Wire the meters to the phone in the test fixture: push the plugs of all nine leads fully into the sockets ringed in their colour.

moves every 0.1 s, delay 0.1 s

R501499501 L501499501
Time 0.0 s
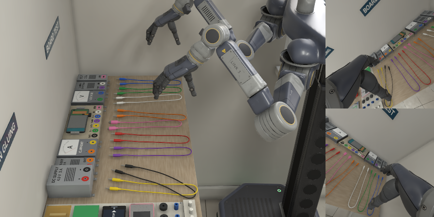C534 R501684651500600500400500504096t515488623i521606624m504606625r487607622l472604602e570679611 L509680544500600500600500496096t515512623i521394624m504394625r487393622l472396602e578675497

Lm500502500
Li498500500m500519499r500511501l500502501
Li496500500m500544485r500542494l502524507
Li495500500m501554462r502563467l506554496
Lm502539457r503549448l507560468
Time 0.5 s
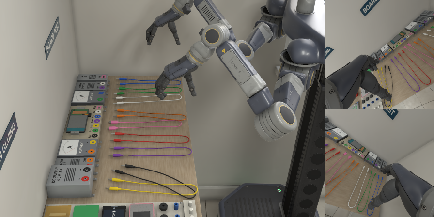C534 R501684651500600500400500504096t515488623i521606624m504606625r487607622l472604602e570679611 L509680544500600500600500496085t515512623i518395624m504430616r487425619l473413608e578675497

Li498500500m502516471l504536455
Lm501503489l501509466
Lm500501494l500499488
Lm500500495r500499495l501500495
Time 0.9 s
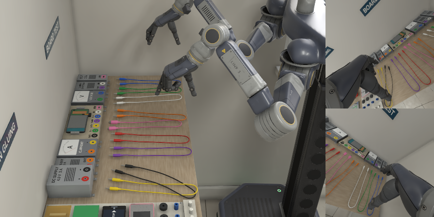C534 R501684651500600500400500504096t515488623i521606624m504606625r487607622l472604602e570679611 L509680544500600500600500496072t515512623i515395624m506456579r490461571l478462564e578675497

Rm500498500 Ll501499497
Ri498500500m500481499r500489501l500498501 Ll500499497
Ri496500500m500456485r500458494l502476507
Ri495500500m502446462r502437467l506446496
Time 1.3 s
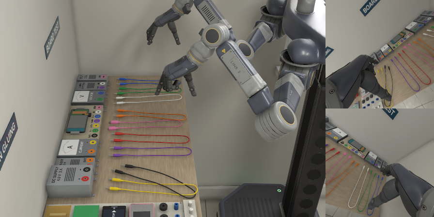C534 R501684651500600500400500504090t515488623i519605624m504582622r487588622l472596606e570679611 L509680544500600500600500496072t515512623i515394624m506456574r490460566l479461560e578675497

Rm502461457r503452448l507440467
Ri498500500m502484471l505464455
Rl501491466
Rm500499494l500501485
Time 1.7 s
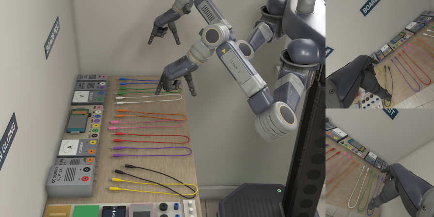C534 R501684651500600500400500504071t515488623i515605624m506544580r490540572l479537569e570679611 L509680544500600500600500496072t515512623i515394624m506456574r490460566l479461560e578675497

Rm500500495r500500498l500501496
R502497501r500500496l500501498 L502497501
R502491501r500500498e500491500 L502490501e499491500
R501482501r500500498e499483501 L501481501e499483501
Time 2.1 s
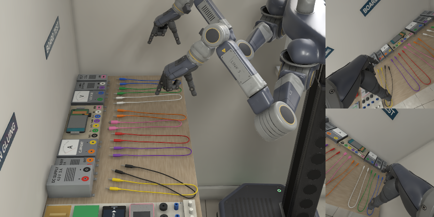C534 R501683651500600500400500505072t515488623i515606624m506543574r490540568l478539560e570679611 L509679544500600500600500496072t515512623i515394624m506456574r490460566l479461560e578674497

R501476501e499477501 L501475502e498477500
R502475502e499477501 L502474502e498477501
R501476501r500500499e499477501 L501475501e499477501
R501477501e499478501 L501477501e500478500
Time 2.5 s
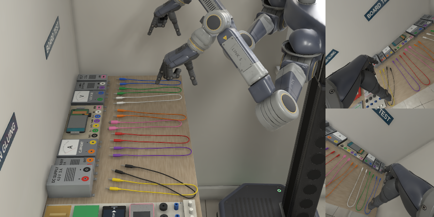C534 R501672651500600500400500504072t515488623i515606624m506543574r490540567l478539560e569667611 L509667544500600500600500496072t515512623i515394624m506456574r490460566l479461560e577663498

R501481501e500480500 L501482501e501481500
R501489501e502487499 L501489501e502488500
Re501496500 Le500495499
hold
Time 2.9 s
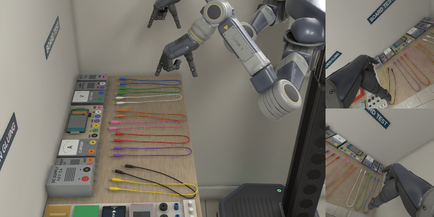C534 R501666651500600500400500504072t515488623i515606624m506543574r490540566l478539560e570662611 L509662544500600500600500496072t515512623i515394624m506456574r490460566l479461560e578657497

hold
hold
R502499502
Rt500508502i500492502 L501502501502498500500t500492502i500508502
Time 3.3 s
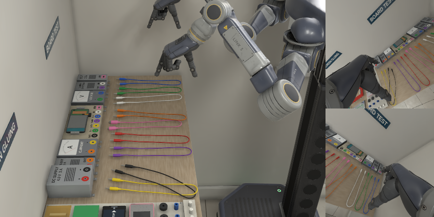C534 R501667651500600500400500504072t515488623i515606624m506543574r490540566l478539560e570662611 L508662544500600500600500496072t515512623i515394624m506456574r490460566l479461560e578657497

Rt500512502i500489502 L500507501506494500500t500488502i500511502
Rt500511501i500487501 L498514501511490501500t500489501i500513501
Rt500509498i500489494 L496520501516486502500t500491498i500511494
Rt500509493i500490489 L495523501518483503500t500491493i500510489
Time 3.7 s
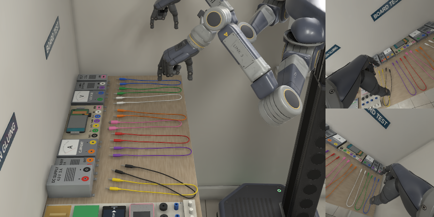C534 R501667651500600500400500504050t515501624i515589624m506543574r490540566l478539560e570662611 L507668545498599516600500510050t515499624i515411624m506456574r490460566l479461560e580665497

Rt500511487i501489483 L495524501518483503500t500489487i501511483
Rt501511485i501490488 L496524502518483504500t501489485i501510488
Rt501511489i501490494 L497524502518483506500t501489489i501510494e519539506
Rt501512494i501490499 L497524502517483507500t501488494i501510499
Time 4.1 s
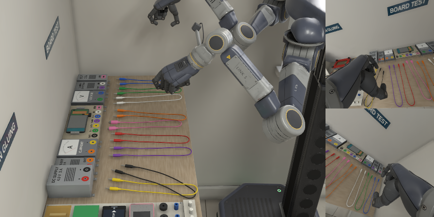C534 R501667651500600500400500504030t516515610i516576608m506543574r490540566l478539560e570662611 L504677546487592538595500532030t516485610i516424608m506456574r490460566l479461560e584678498

Ri501488500 L497525502516483508500i501512500
Rt501510499i501495500 L496525502516483510500t501490499i501505500
Ri501495500 L496525503515483510500i501505500
L497525504514483511500
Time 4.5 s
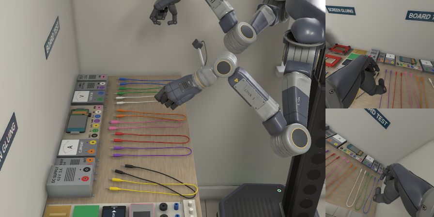C534 R501666651500600500400500504010t517529607i518565608m506543574r490540566l478539560e570662611 L501689547461575554581500558011t517471607i518435608m506456574r490460566l479461560e597702508

Rt499496499i500496498l501500499 L498525504514483512500t499504499i500504498e528548543
Rt500505497i501489495m500500498r500501498l501500498 L498523504512484512500t500495497i501511495m500500498r500500498l500500498e527542547
Rt500502500i499500500m500500501r500501500l501500500 L498519504509487510500t500498500i499500500m500500501r499500500l501500500
Ri499503502m500500501r500500501l500500501 L499514503506491508500i499497502m500500501r500500501
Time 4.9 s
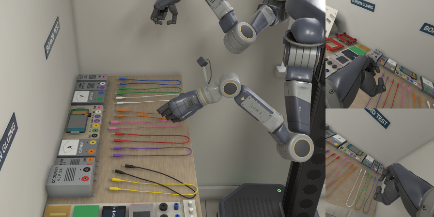C534 R501666651500600500400500504003t517532605i519557606m506543573r490541565l479539559e570662611 L499698548437556555566500575003t517468605i519443605m506457573r490460565l479461559e608721527

Rt500500501 L500509502504494505500t500500501l500500501
L500505501502496503500
L501502501
hold
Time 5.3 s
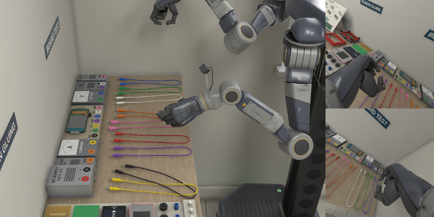C534 R501667651500600500400500504006t517532606i518562608m506543574r490540566l479539560e570662611 L498701549431550553561500579006t517468606i518438608m506457574r490460566l479461560e611725537

L501499501500500500500
hold
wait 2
R502499502 L503499502
hold
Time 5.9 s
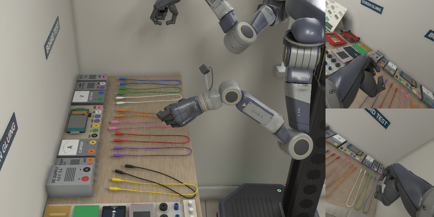C534 R501667651500600500400500504006t517532606i518562608m506543574r490540566l479539560e570662611 L498701549431550553561500579006t517468606i518438608m506457574r490460566l478461560e611725537

R502499502
R502499502 L501499501
hold
hold
B506498501
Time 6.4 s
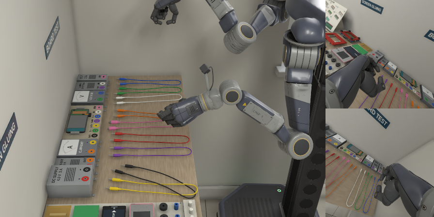C534 R501666651500600500400500504006t517532606i518562608m506543574r490540566l479539560e570662611 L498701549431550553561500579006t517468606i518438608m506457574r490460566l478461560e611725537

B517494504
B530489507
B540485508
B547483509
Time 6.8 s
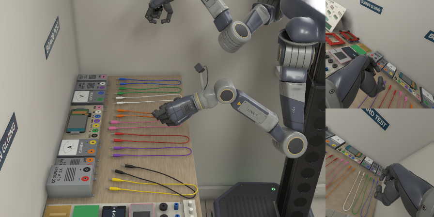C534 R493666652500600500400500503006t517532606i518562608m506543574r490540566l479539560e563662613 L492701550430550552560501580006t517468606i518438608m506457574r490460566l478461560e606725539

B549482510
B549483511
B545484510
B538486508
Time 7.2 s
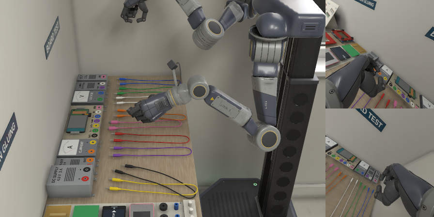C534 R469667657500600500400500500006t517532606i518562608m506543574r490540566l479539560e542662619 L471701555429550549557500582006t517468606i518438608m506457574r490460566l478461560e587725547

B529489506
B518494504
hold
hold
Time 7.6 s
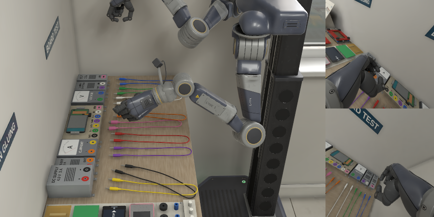C534 R457667659501600500400501498006t517532606i518562608m506543574r490540566l479539560e530662622 L461701557428550548556500583006t517468606i518438608m506457574r490460566l478461560e576725552

L505505510499496498500 B500500500
L504513523498492496500
L501521537497489493500
L501525544496486491500e486504516
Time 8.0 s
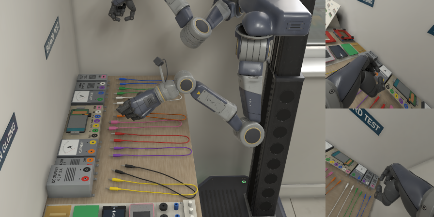C534 R459666658500600500400500498006t517532606i518562608m506543574r490540566l479539560e529662622 L463705562427554541549500587006t517468606i518438608m506457574r490460566l478461560e575727557

L505524545496485491500e478500502
L508523542497485491500e466495492
L507523541498485491500e452490487
L505523542498485491500e444487496
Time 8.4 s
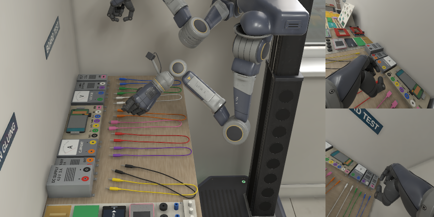C534 R458666659500600500400500498006t517532606i518562608m506543574r490540566l479539560e529662622 L465718583429567520526499597006t517468606i518438608m506457574r490460566l478461560e560726559

L504524544498485491500e443486511
L504524546499485490500
L505521542500487491500e464490533
L505518536501490493500e485499540
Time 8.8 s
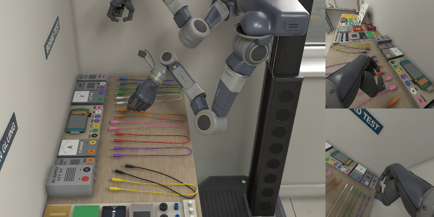C534 R458666659500600500400500498006t517532606i518562608m506543574r490540566l479539560e529662622 L466727598434575505506499600006t517468606i518438608m506457574r490460566l478461560e543722564

L505517531501492495500e502505546
L505517528500493495500e508505544
L504515525500495496500e507501536
L503510518501497497500e504500524
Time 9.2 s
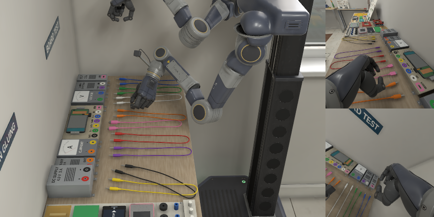C534 R458666659500600500400500498006t517532606i518562608m506543574r490540566l479539560e529662622 L468735611441581497493499600006t517468606i518438608m506457574r490460566l478461560e541723582

L502506511501498499500e501499513
L501502505500499500500e500499506
hold
L501499500
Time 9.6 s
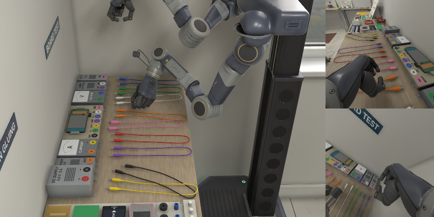C534 R458666659500600500400500498006t517532606i518562608m506543574r490540566l479539560e529662622 L469738615442582495490498599006t517468606i518438608m506457574r490460566l478461560e542723589

hold
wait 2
L494508501501500495500
L488517501501501490500
L486523501501501488500
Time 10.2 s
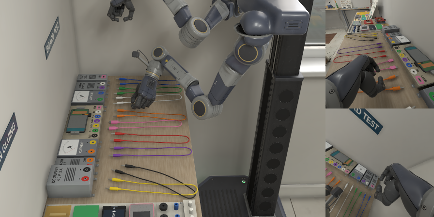C534 R458666659500600500400500498006t517532606i518562608m506543574r490540566l479539560e529662622 L468739615445583496490498599006t517468606i518438608m506457574r490460566l478461560e541722590

L487526501501501489500
L493522501501500493500
L498515501
L501511500
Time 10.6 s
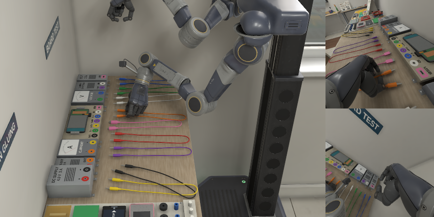C534 R458666659500600500400500498006t517532606i518562608m506543574r490540566l479539560e529662622 L463751616458591497490498600006t517468606i518438608m506457574r490460566l478461560e537719592

L502508500
L502505500
Li500499501
Lt500501501
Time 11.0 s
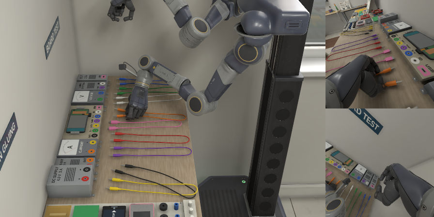C534 R458666659500600500400500498006t517532606i518562608m506543574r490540566l479539560e529662622 L463752616458590497490498600006t518468606i518438607m506457574r490460566l478461560e537720592

hold
L501504500
L499502500
L497499500i499498502
L491499499
L487500498
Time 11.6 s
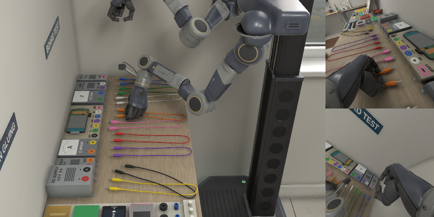C534 R458666659500600500400500498006t517532606i518562608m506543574r490540566l479539560e529662622 L462752616458591498490498600006t518469606i518438607m506457574r490460566l478461560e537719593

L489502498
L493502499
hold
hold
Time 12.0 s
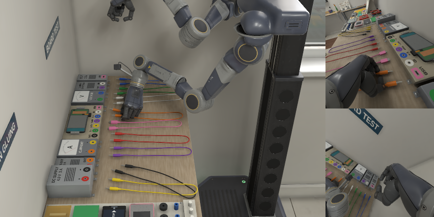C534 R458666659500600500400500498006t517532606i518562608m506543574r490540566l479539560e529662622 L457752615458591497490498600007t517469607i518438608m506457574r490460566l478461560e534717594

hold
L501493500
L501486500
L501487500i500501500
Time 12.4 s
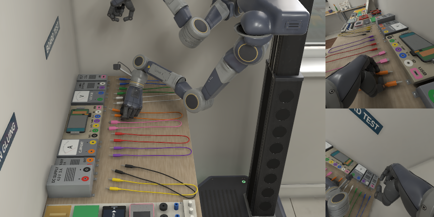C534 R458666659500600500400500498006t517532606i518562608m506543574r490540566l479539560e529662622 L457751615458591498490498600007t517469607i518437609m506457574r490460566l478461560e534717594

L501494500i500501499
L496498500t500499500
L492500499
L494508499
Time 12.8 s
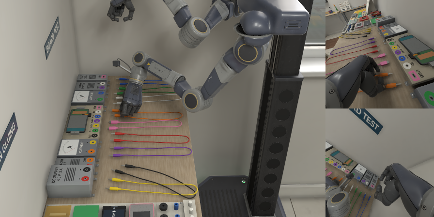C534 R458666659500600500400500498006t517532606i518562608m506543574r490540566l479539560e529662622 L456748615458591498490498600007t517469607i518437608m506457574r490460566l478461560e533716594

L499516499
L502512500
L502505500
Lt500501500
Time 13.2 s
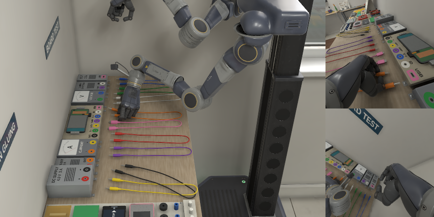C534 R458666659500600500400500498006t517532606i518562608m506543574r490540566l479539560e529662622 L455752615458591498490498600006t518468606i518437608m506457574r490460566l478461560e532716594

hold
Lt499501500i500501500
Lt499496500i500504501
hold
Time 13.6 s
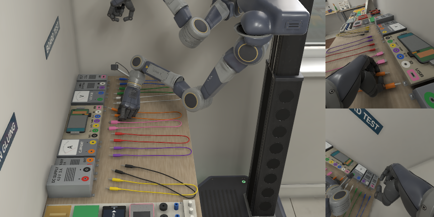C534 R458666659500600500400500498006t517532606i518562608m506543574r490540566l479539560e529662622 L455752615458591498490498600006t518468606i518438607m506457574r490460566l478461560e532716594

Lt500496500i501505500
Lt500497500i501505500
Lt500499499i500502499
Lt500493496i501507496m500500497r500500497l500500498
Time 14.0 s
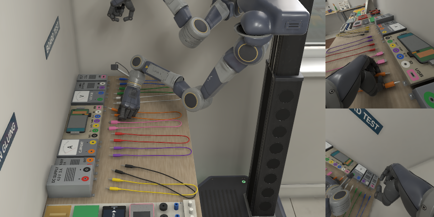C534 R458666659500600500400500498006t517532606i518562608m506543574r490540566l479539560e529662622 L455752615458591498490498600001t518465607i519442608m506457574r490460566l478461560e532716594

Lt501488493i502512493l501500497
Lt501487493i502512493m500500497r500500497
L501498499t501487493i502512494m500500497r500500497l501499497
L501494499m500500497r500500497
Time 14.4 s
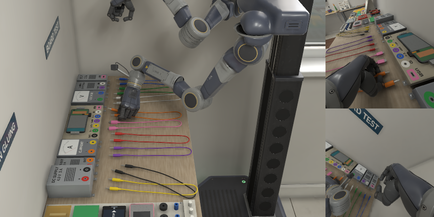C534 R458666659500600500400500498006t517532606i518562608m506543574r490540566l479539560e529662622 L455753615458591498491498600000t518464606i521444607m506456571r490460563l479461557e532716594

L501490500m500500497r500500497l500500498
L501488500t502490495i496507496m500500497r500500497l500500498
L501489500t502494497i496504498m500500497l500500498
L501492500m500500497r500499497l500499498
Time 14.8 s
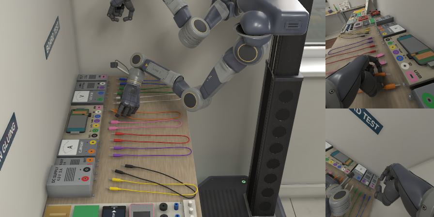C534 R458666659500600500400500498006t517532606i518562608m506543574r490540566l479539560e529662622 L455749615458591498490498600000t516464606i521444608m506456567r491460559l479460554e532716594

L501495500i500506497m500500497l500499498
Lm500499498
Lr499499499l500499499
hold
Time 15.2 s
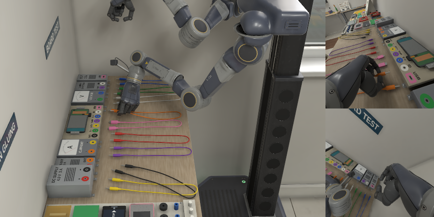C534 R458666659500600500400500498006t517532606i518562608m506543574r490540566l479539560e529662622 L455747615458591498490498600000t517464606i519444608m506456563r491459557l478459552e532716594

hold
L501492498500502499500m500499499r500498499
L500482495500506496500
L498471491500509493500
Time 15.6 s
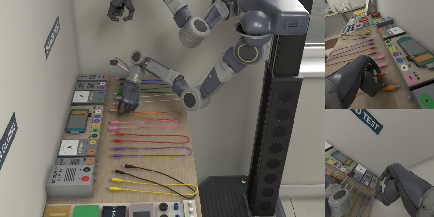C534 R458666659500600500400500498006t517532606i518562608m506543574r490540566l479539560e529662622 L455746614459591498492498600000t517464606i519444608m506455563r490458556l478458551e531716594

L496461487499512491500e485491489
L495456485498515489500i501507496e482489489
L495459482497517488500e487490498
L494468479496519486500t501492496i502508496e491492501
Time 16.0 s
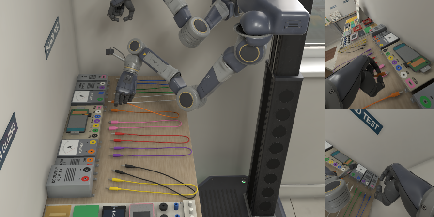C534 R458666659500600500400500498006t517532606i518562608m506543574r490540566l479539560e529662622 L453731609471596503509500600000t517464606i519444608m506455562r490457556l478458551e526713590

L493479477495521486500t501491495i502509495e491492494
L493489475493521486500t501490494i502510494
L493495475492521486500t501488493i502511493
L493497475491521487500t501487493i502513492
